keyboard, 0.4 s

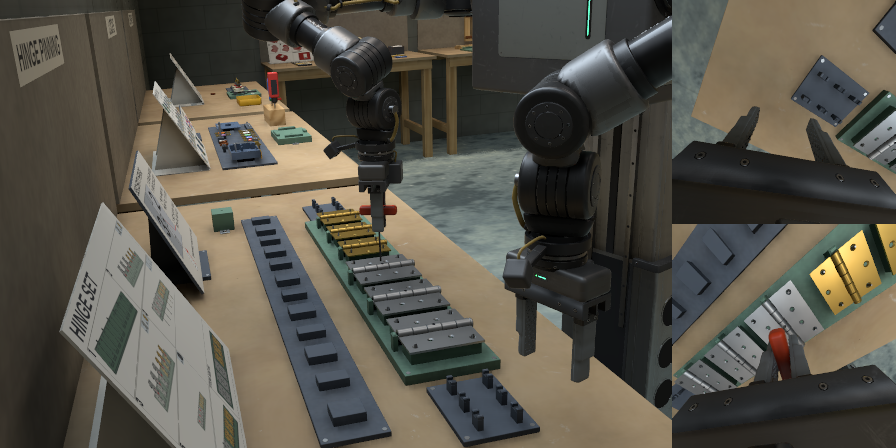R 55 394 1199, 0 100 0, 21 0 98, 15. L 228 410 718, 0 100 0, -54 0 84, 66. Base. Camera 514, -2 31 95, 100 6 0

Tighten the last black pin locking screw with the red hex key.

R> a1 q46 x15
